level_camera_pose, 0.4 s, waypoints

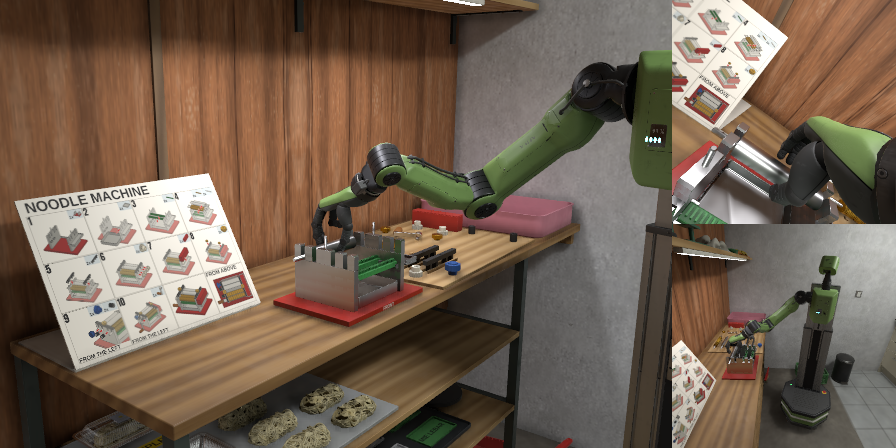R -9 350 1381, -10 99 10, -78 -14 61, 37, tips 15 21 125, 24 72 126, 6 73 125, -10 40 66. Base. Camera 469, 0 22 98, 100 0 0
R498588595490599510422486561037t500500500i500500500m500500500r500500500 B500500500

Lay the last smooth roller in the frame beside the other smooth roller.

R498548595490599513424484562037
